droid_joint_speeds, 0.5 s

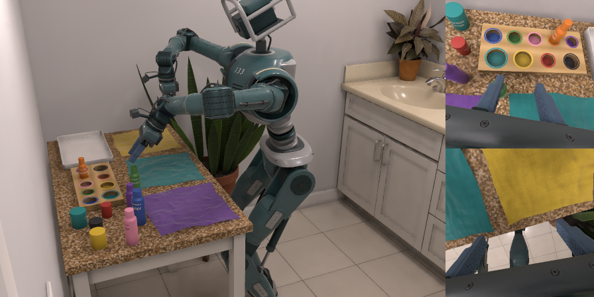R joints 109 50 -102 124 -78 86 -114, 365 -176 160, 0 0 -100, 11 -99 0, 110. L joints 109 47 -117 120 54 -64 85, 516 182 131, 62 1 -78, 0 -100 0, 49. Torso joints 364. Base. Camera 478 1645 785, -17 -90 -40, -98 19 -1

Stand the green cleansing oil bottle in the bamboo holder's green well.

[0.00, 0.00, 0.00, 0.00, 0.00, 0.00, 0.00, 0.00, -0.10, 0.23, -0.13, 0.17, -0.28, 0.03, 0.10, 0.53, -0.001, 0.000, 0.000, 0.000]
